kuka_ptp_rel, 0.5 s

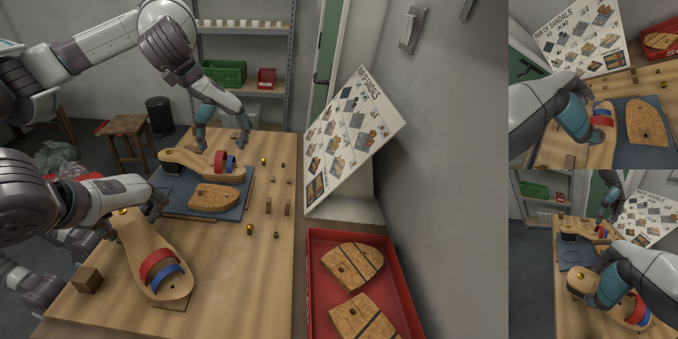R joints 137 61 -97 116 116 -52 -4, 637 -120 80, -23 18 -96, 53 85 4, 51, tips 21 20 153, 28 92 154, 5 92 154. L joints 150 40 -104 109 77 -89 95, 759 128 134, -9 -5 -100, -88 -46 10, 77, tips 21 -9 153, 30 -107 154, 6 -107 155. Torso joints 283. Base. Camera 949 -414 463, -15 79 -59, 98 19 0

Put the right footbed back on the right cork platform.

R: GRIP(36.5)
L: GRIP(84.5)
L: SET_thumb({thumb_x -0.2, thumb_y 21.6, thumb_z -1.5})
L: SET_index({index_x -9.3, index_y -22.1, index_z -2.1})
L: SET_middle({middle_x 2.9, middle_y 52.3, middle_z -57.5})
